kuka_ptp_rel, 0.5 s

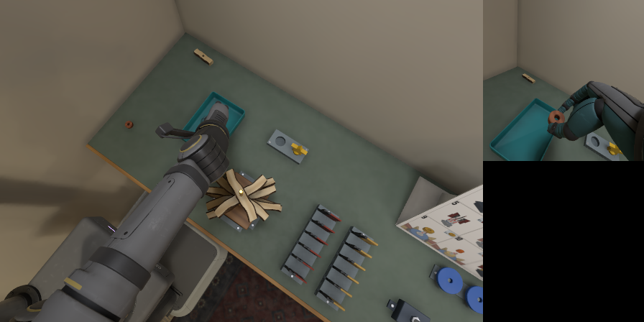R joints 52 27 51 104 19 24 -18, 553 51 230, -1 42 -91, 100 4 1, 12, tips 13 21 105, 13 54 106, 5 37 58. Torso joints 572. Base. Camera 417 -138 729, 19 13 -97, 57 -82 0

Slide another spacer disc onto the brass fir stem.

PTP_REL {A1 17.90, A2 -5.90, A3 4.96, A4 -7.26, A5 6.22, A6 23.18, A7 -12.13}
GRIP(0.0)
